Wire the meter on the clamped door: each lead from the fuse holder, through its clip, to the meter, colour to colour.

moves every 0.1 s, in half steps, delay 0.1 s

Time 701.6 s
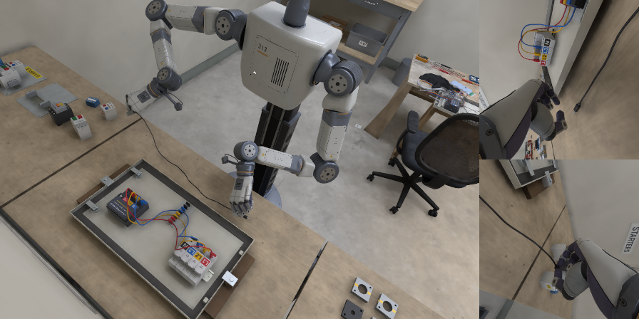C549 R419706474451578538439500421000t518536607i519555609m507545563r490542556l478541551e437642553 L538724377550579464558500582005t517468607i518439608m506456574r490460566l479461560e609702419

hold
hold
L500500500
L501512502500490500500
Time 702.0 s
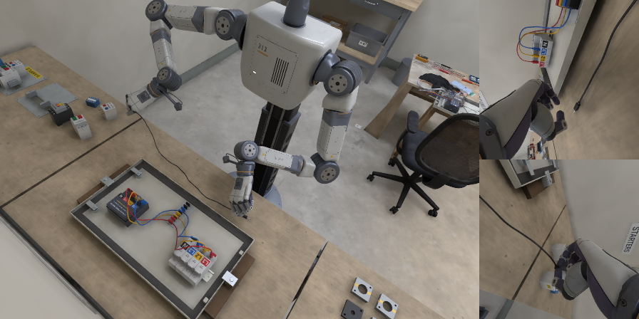C549 R419706475451578538439500421000t518536607i519555609m507545563r490542556l478541551e437642553 L538724378551579464558500581005t517468607i518439608m506456574r490460566l479461560e609702419

L501536504500476503500
L499550506500472503500
L500550503
L500538500500494500500
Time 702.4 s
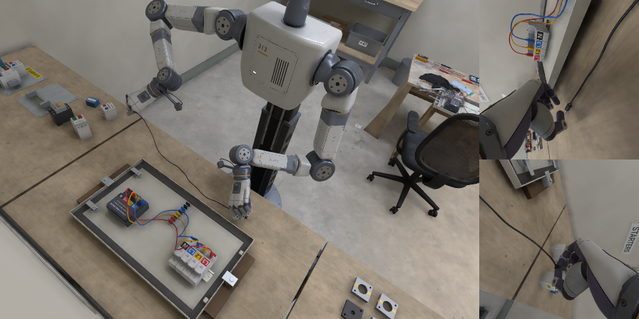C549 R419706475451579538439500421000t518536607i519555609m507545563r490542556l478541551e437642553 L538732379554579472546500589005t517468607i518439608m506456574r490460566l479461560e605703424

L502526499
L500514500
hold
hold
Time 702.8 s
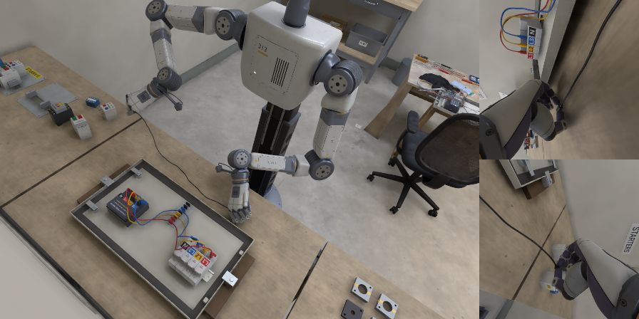C549 R419706475451578538439500421000t518536607i519555609m507545563r490542556l478541551e437642553 L538735378554579472545501589005t517468607i518439608m506456574r490460566l479461560e605704424

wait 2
L500500500t501500500i500499500
L500496500t501495500i501505500
hold
Lt500496500i500505500
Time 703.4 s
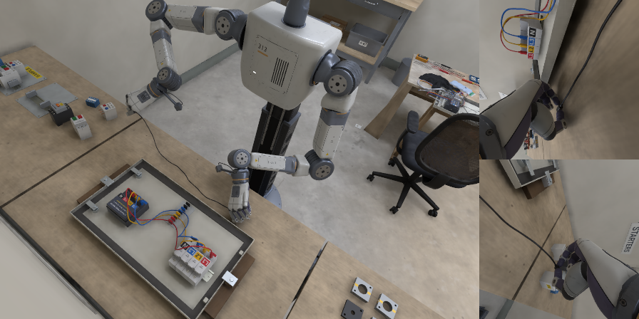C549 R419706475451578538439500421000t518536607i519555609m507545563r490542556l478541551e437642553 L538735379554579472545500589000t518464607i519442608m506456574r490460566l479461560e605704424

Lt500501500i500501500
Lt501494495i502508495m500500498r500500499l500500499
Lt502484489i504516488m500500497r500500497l501500497
Lt503478485i505521484m500500497
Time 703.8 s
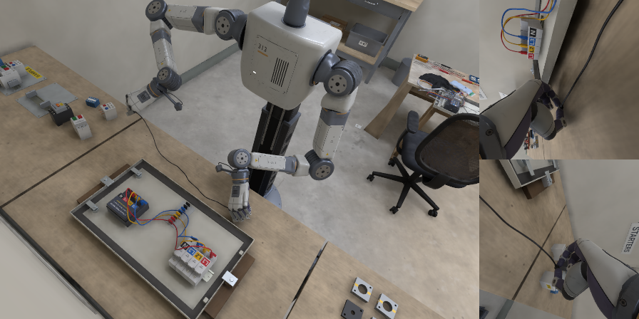C549 R419706475451578538439500421000t518536607i519555609m507545563r490542556l478541551e437642553 L538735378554579472545500589000t518464605i519444607m506456573r490460565l479461558e605704424

Li504520485m500500497r500500497l501499497
Lt503477484i505522484m500500497r500500497l501500497
Lm500500497l500500498
Lm500500497r500500497l500500498
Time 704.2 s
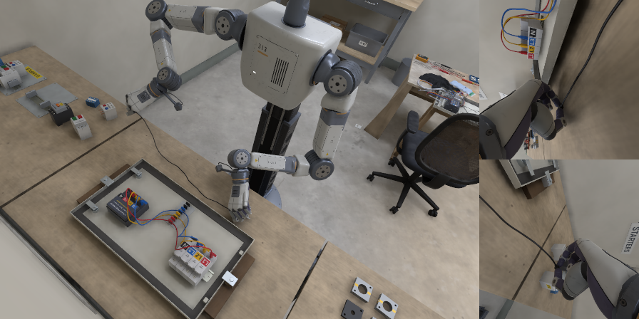C549 R419706475451578538439500421000t518536607i519555609m507545563r490542556l478541551e437642553 L538735378554579472545500589000t518464606i519444608m507456568r491460560l479461554e605704424

hold
R502496499 L500494500i505522483m500500497r500499497l500499498
R503488498 L500484500
R504474495498500501500 L499466498498498501500m500500497r499499498l500499498
R505460489497500502500 L494448495496496505500e488496487
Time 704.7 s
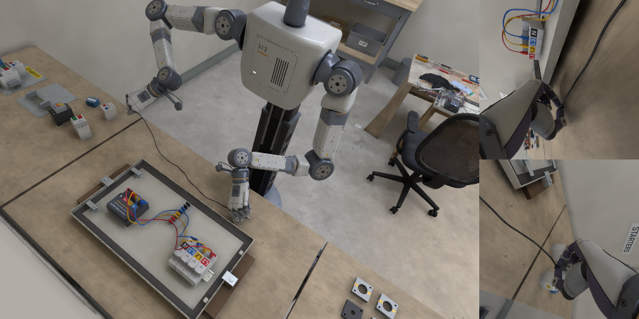C549 R419704474451578538439500421000t518536607i519555609m507545563r490542556l478541551e437641553 L538733378554579472545500589000t518464607i519444608m507456565r491459558l479460553e605704424

R502448479492502503500 L484428484492486516500e476496483
R495442466488504504500 L471418469488474531500m500499499r500498499l500499499
R487442455481504504500 L458412456480462544500
R480442448477504506500 L451410449474454553500
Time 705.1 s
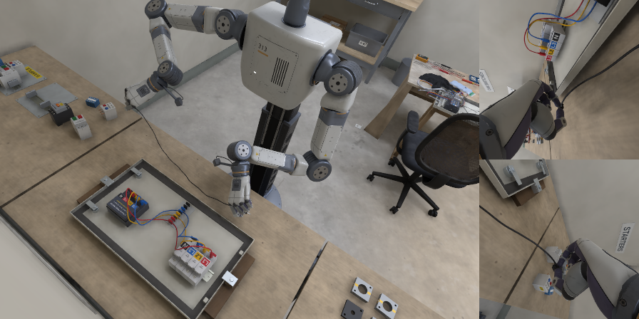C549 R419693468449580532438492422000t518536607i519555609m507545563r490542556l478541551e436641551 L533716373543586473529515594000t518464607i519444608m507455563r490458556l478458551e597703422

R477442445474506509500e491516474 L449412446472450557500
R480442445474506509500e492520471 L447418447473450559500
R484442450476506508500 L445434448472448560500
R489444461477504506500 L446460455472448560500e432486502
